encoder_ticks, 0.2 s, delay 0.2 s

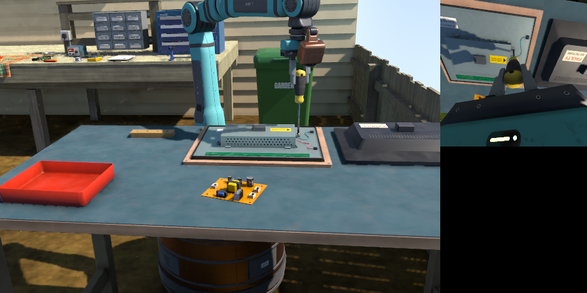R joints -43 -12 102 0 89 24, 408 320 1052, 1 0 -100, -31 95 0, 31. Base. Camera 1706 240 1296, -93 -12 -33, -12 99 -4
1561,1911,3209,2044,3065,2326,31,0,0,2048

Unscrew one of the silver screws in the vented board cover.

1568,1912,3210,2053,3064,1643,0,0,0,2048
